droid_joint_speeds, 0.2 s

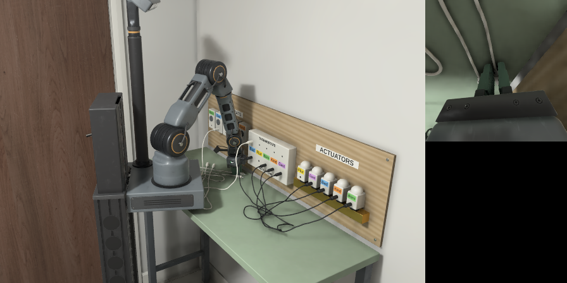R joints -39 37 124 46 7 23, 361 264 16, 12 21 -97, 47 85 24, 12. Torso joints 576. Base. Camera 69 -1516 837, 9 93 -35, 99 -10 0

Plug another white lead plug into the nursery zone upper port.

[0.00, -0.05, 0.03, -0.12, 0.02, 0.12, 1.00, 0.001, 0.000, 0.000, 0.00]
